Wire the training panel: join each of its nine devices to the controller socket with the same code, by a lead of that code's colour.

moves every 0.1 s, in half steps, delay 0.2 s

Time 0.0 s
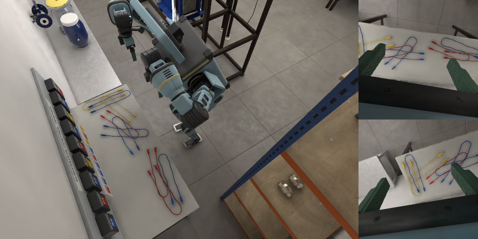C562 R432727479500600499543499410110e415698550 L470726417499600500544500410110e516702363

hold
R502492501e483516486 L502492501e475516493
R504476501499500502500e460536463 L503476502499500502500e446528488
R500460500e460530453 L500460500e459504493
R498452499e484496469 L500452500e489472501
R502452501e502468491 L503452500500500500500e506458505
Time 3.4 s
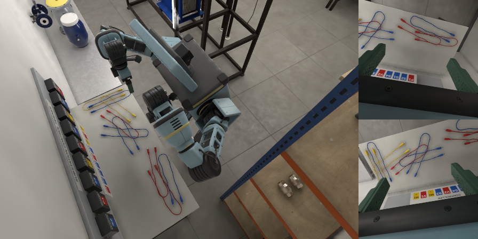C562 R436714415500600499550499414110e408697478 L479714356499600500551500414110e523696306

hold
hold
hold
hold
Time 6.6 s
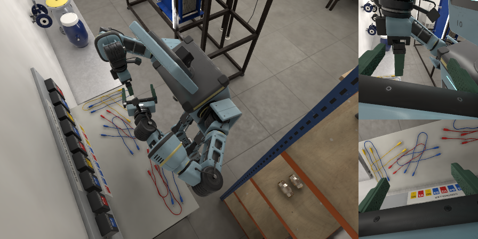C562 R436714411500600499551499414110e408696474 L452690391472505596596504528110e526711295

L425474440563462443500
L431482435566464440500
L437492432570464438500
L446500429573466438500
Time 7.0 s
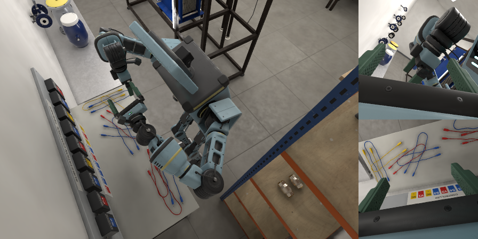C562 R436714411500600499551499414110e408696474 L438684382447483583580457543110e527715294

L456510430573470438500
L467516433574472439500
L477524439577474438500
L488534444577474441500
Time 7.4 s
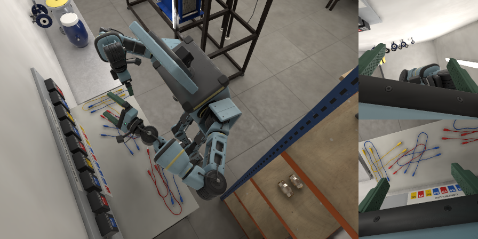C562 R436714411500600499551499414110e408696474 L426684367420478555539410521110e530717293

L497540449575472444500e512498497
L506546454572472448500
L514548460570472451500
L520552465564472454500
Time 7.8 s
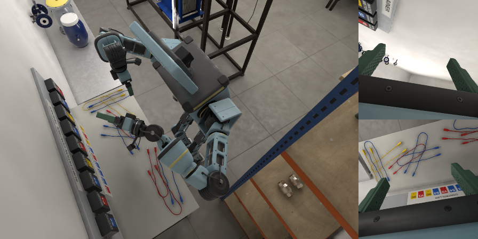C562 R436714411500600499551499414110e408696474 L423692353403496526494408462110e533717292

L526556470559470458500
L533558475555470460500
L537556479550470460500
L541554481544470464500
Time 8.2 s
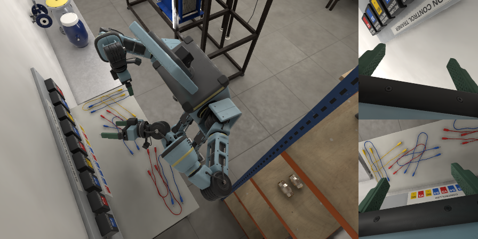C562 R436714411500600499551499414110e408696474 L428703346402520508481440422110e535717292

L542552485539470467500
L541546487535470469500
L543542488530472472500
L542538490526474474500
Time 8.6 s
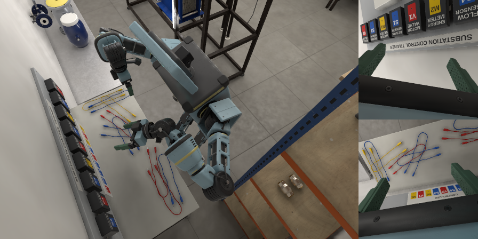C562 R436714411500600499551499414110e408696474 L436714343409541499487470406110e537717292

L542534490521474476500
L537530491518478481500
L533526493515480484500
L528520494511484486500
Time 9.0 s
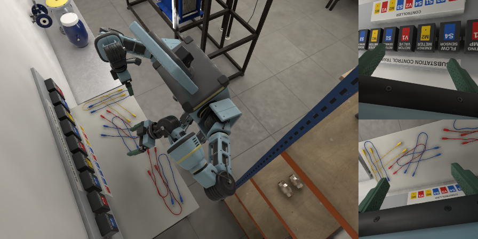C562 R436714411500600499551499414110e408696474 L446723340421560491506492400110e539716292

L524514496509488489500
L517512498506490492500
L511508499504494495500
L506504499501496496500
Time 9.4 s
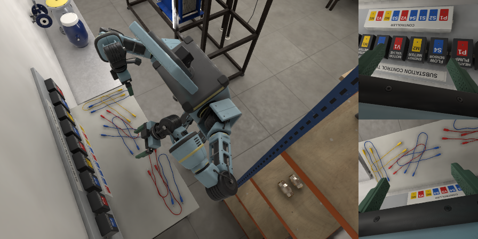C562 R436714411500600499551499414110e408696474 L451726339427567488515499401110e540715292

hold
hold
hold
hold
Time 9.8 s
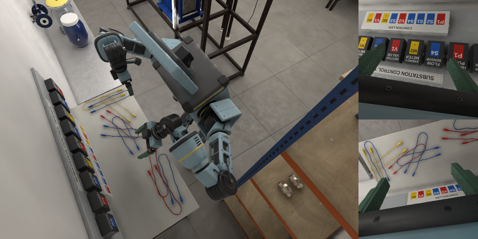C562 R436714411500600499551499414110e408696474 L453727339429570486519500402110e540715292

R503500500
R506502499498502496500
R510502497497504490500
R514504496497506488500
R519504495497506485500e498502509
R525504494495508481500e499500514
